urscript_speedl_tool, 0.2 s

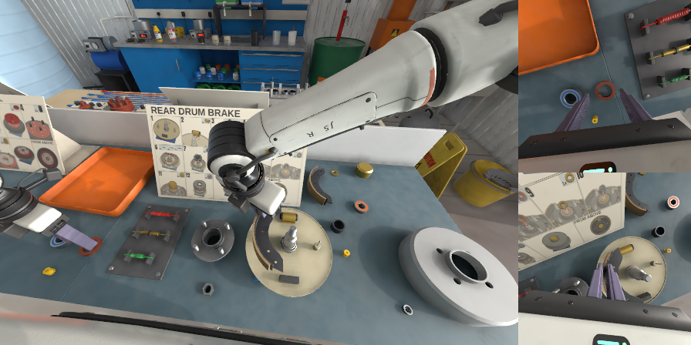R 5 396 236, 16 96 23, 81 1 -59, 9. L -508 487 192, 0 100 0, 96 0 -27, 72. Base. Head 6 47. Camera 535, 0 73 68, 100 0 0

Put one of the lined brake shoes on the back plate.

speedl(in_tool([-0.010, -0.001, 0.033, 0.00, 0.00, 0.00]), a=5) # right
rq_move(254) # right
speedl(in_tool([0.000, 0.000, 0.000, 0.00, 0.00, 0.00]), a=5) # left
rq_move(111) # left
set_base([0.000, 0.000, 0.00])
set_head([0.00, 0.00])
